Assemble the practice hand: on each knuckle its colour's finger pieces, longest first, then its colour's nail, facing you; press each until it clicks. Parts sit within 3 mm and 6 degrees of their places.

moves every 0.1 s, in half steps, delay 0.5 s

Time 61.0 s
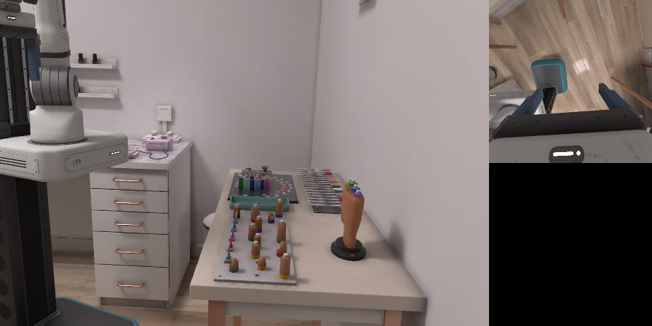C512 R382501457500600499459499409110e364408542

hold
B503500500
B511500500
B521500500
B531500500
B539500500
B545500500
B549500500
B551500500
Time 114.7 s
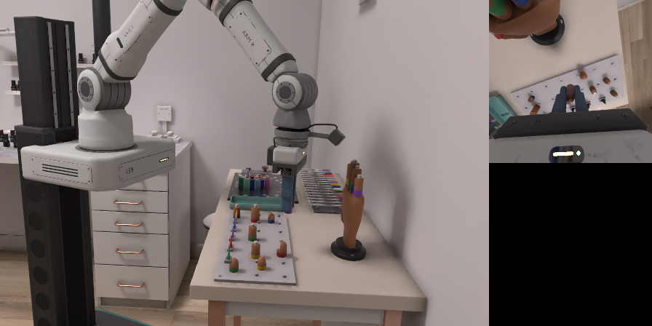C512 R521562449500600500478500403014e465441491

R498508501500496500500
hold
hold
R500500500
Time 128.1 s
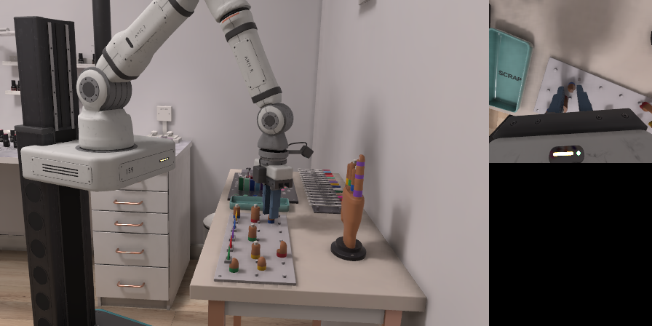C512 R517578486500600500542500409024e472440505

R500502500
R500506500
R500510500
R500508500
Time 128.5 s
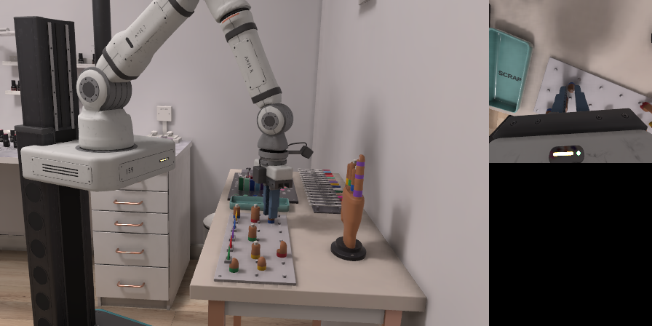C512 R517578486500600500542500409013e472440505

hold
R500502500500500500487
hold
hold
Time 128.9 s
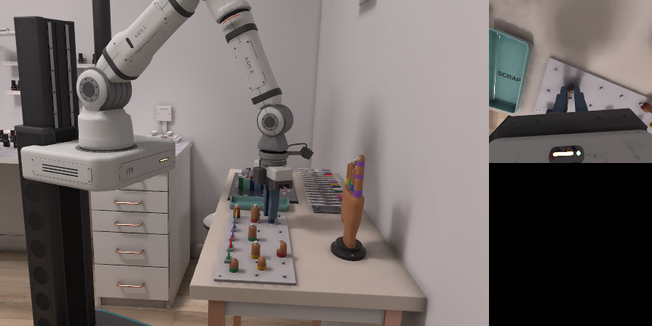C512 R517579486500600500542500409013e472441505

hold
hold
hold
hold
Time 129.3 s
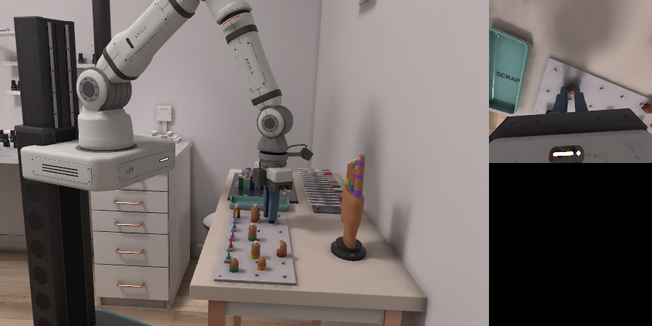C512 R517579486500600500542500409012e473441505

hold
R498474501
R498444501500496500500
R489428504500470500500
R477434507500442500500
R468460510501416502500
R462484512501402502500
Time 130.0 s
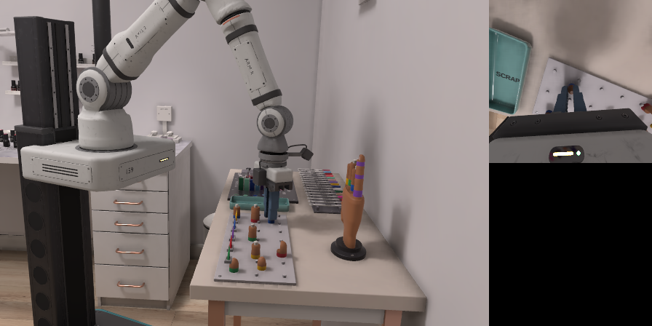C512 R517579486500600500542500409010e473441505

R460498512500394500500
R464500511500394500500
R464500511500394500500
R464500511500394500500
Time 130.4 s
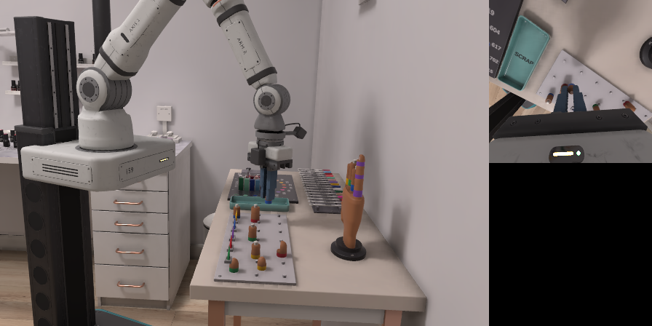C512 R515567487500600500559500420010e465433508

R460498512502394501500
R458498513502394501500
R458498513500404500500
R460500512500420500500
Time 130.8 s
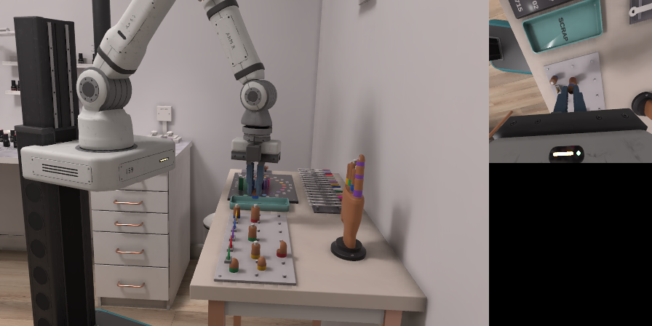C512 R506565489500600499599500488010e460429510

R473500508500450500500
hold
R498500501
hold
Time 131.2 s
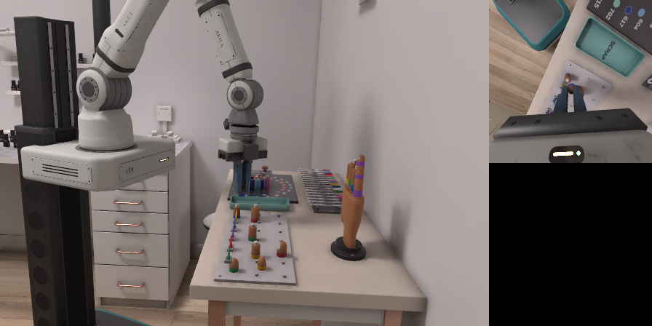C512 R498565492500600500581500559010e457426511

R500500500
R509504495
R516510491502500499500
R516514491
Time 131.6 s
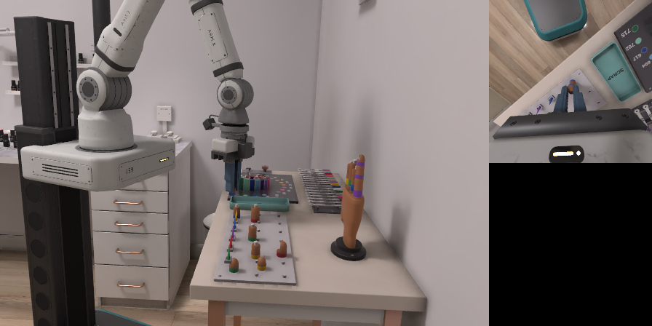C512 R493565493500600499560501580010e454424512

R512516492
R507516496
R504516499
R500514500
R498514501
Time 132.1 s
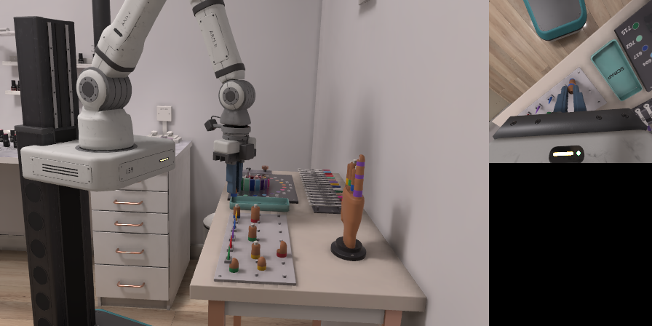C512 R495566492500600500560500580009e455425511

R498514501
R500514500
R500512500
hold
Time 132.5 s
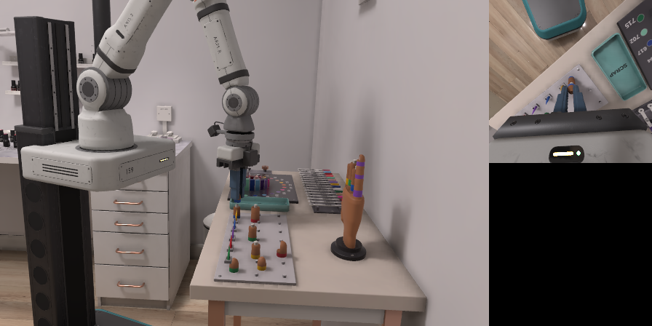C512 R497569491500600500560500580009e459428509

R500506500
hold
hold
R500512500
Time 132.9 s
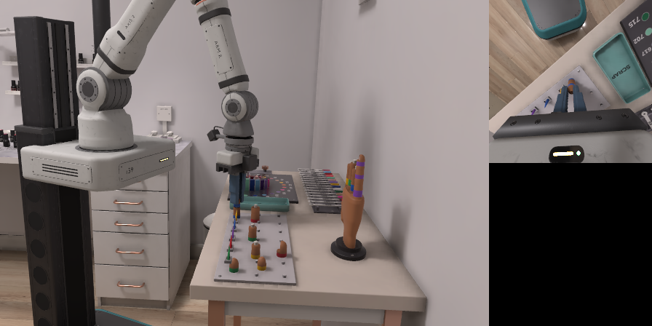C512 R497572491500600500560500580009e461429508

R500520500
R500524500
R500528500
R500530500
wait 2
